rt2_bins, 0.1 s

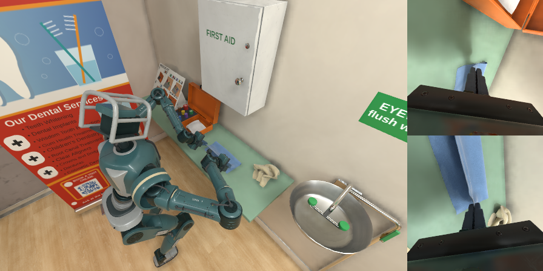R 484 -207 46, 70 0 -71, 71 1 70, 2. L 484 26 47, 70 0 -71, 71 0 70, 1. Base. Camera -4 -684 935, 41 60 -69, 81 -59 -4

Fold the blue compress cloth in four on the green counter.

0 125 128 124 128 128 128 255 125 127 124 128 128 128 255 128 128 128
